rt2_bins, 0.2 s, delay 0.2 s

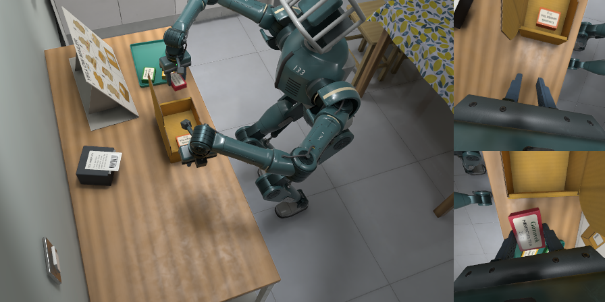R 507 -175 923, 1 0 -100, 98 18 1, 51. L 561 242 981, 3 -25 -97, -100 1 -4, 30. Base. Camera 769 920 2120, -24 -50 -83, -94 34 6

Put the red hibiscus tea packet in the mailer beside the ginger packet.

0 134 164 124 129 129 114 148 128 128 128 128 128 128 185 128 128 128
